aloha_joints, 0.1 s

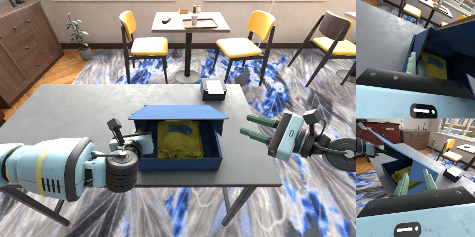R joints 62 73 -64 122 -63 4 113, 489 -200 237, 62 76 -21, 78 -55 31, 37. L joints 88 36 -101 120 -3 -86 107, 534 130 165, 92 2 -40, 7 -99 11, 3. Torso joints 465. Base. Head 0 46. Camera 156 0 605, 70 0 -72, 0 -100 0
[1.544, 0.626, -1.766, 2.100, -0.059, -1.498, 1.868, 0.03, 1.086, 1.270, -1.121, 2.125, -1.100, 0.072, 1.971, 0.34, 0.465, 0.000, 0.000, 0.000, -0.001, 0.798]

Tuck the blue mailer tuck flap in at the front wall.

[1.547, 0.628, -1.764, 2.104, -0.058, -1.499, 1.868, 0.06, 0.885, 1.232, -0.866, 2.101, -1.026, 0.184, 1.828, 0.34, 0.464, 0.000, 0.000, 0.000, -0.001, 0.797]
